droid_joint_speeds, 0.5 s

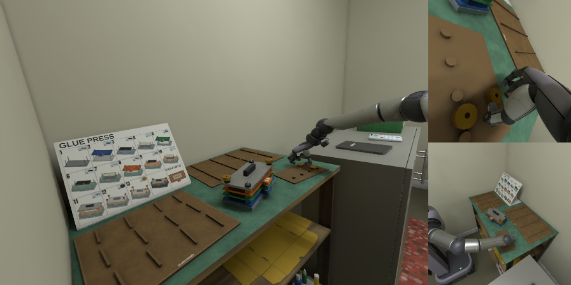R joints 118 58 36 66 -38 -41 -44, 583 -383 16, 0 0 -100, 91 42 -1, 23, tips 14 15 91, 14 64 92, 5 37 62, -8 34 55. Torso joints 628. Base. Camera 155 427 366, 77 -59 -24, -62 -78 -10

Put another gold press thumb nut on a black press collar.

[-0.01, 0.00, 0.00, 0.00, 0.01, 0.01, -0.01, 0.80, 0.000, 0.010, 0.000, -0.001, -0.012, 0.000, 0.000, 0.000, 0.000, 0.000, 0.000, 0.000, 0.000, 0.000, 0.000, 0.000]
